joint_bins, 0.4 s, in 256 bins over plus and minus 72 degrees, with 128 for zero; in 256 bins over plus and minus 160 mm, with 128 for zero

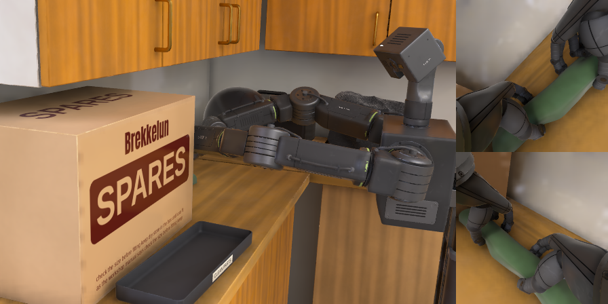R joints 104 18 -123 60 112 -32 38, 705 -60 15, -4 34 -94, 99 10 0, 41, tips 13 11 105, 20 65 105, 5 65 105, -9 34 55, -18 33 50. L joints 98 8 -110 49 84 -51 42, 718 41 14, 0 0 -100, -99 12 0, 37, tips 13 -15 104, 20 -64 105, 5 -65 105, -8 -34 55, -18 -33 50. Torso joints 629. Base. Camera 145 1403 515, 26 -93 -25, -96 -28 4

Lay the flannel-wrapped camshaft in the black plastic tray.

129 128 127 129 127 129 130 56 130 149 120 127 117 125 128 117 124 128 128 126 129 128 126 128 128 128 128 128 128 128 52 129 126 128 128 131 128 128 131 128 128 128 128 128 128 128 128 128 128 128
